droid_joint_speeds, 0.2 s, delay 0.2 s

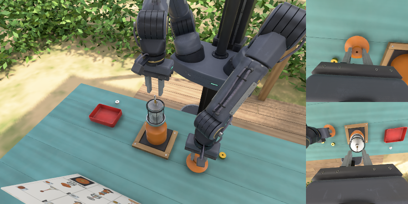R joints -28 42 -6 71 -15 75 16, 531 -44 298, 0 0 -100, 22 -98 0, 31. L joints -7 58 -8 83 -20 41 31, 544 163 50, 0 0 -100, 21 -98 0, 31. Torso joints 540. Base. Camera 894 230 710, -55 -43 -72, -59 81 -4

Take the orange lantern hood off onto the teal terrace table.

[0.02, 0.02, 0.00, 0.06, 0.00, -0.08, 0.00, 0.72, 0.01, 0.02, 0.00, -0.01, 0.00, -0.01, 0.00, 0.77, 0.000, 0.000, 0.000, 0.00]
